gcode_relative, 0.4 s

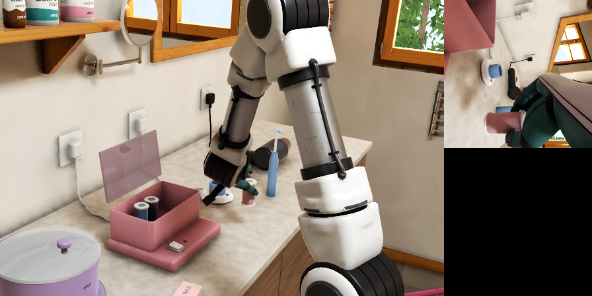R 234 -634 122, -71 -25 -65, 14 -97 22, 24, tips 15 24 124, 24 64 125, 6 62 125, -10 41 59. Camera 680 478 624, -30 -90 -32, -95 29 6

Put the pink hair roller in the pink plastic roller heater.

G91 G1 X70.5 Y-9.2 Z44.8 A0.0 B0.0 C0.0 S9.0
M100 (middle) -0.5 1.1 0.8
M100 (ring) 0.0 1.0 -2.5
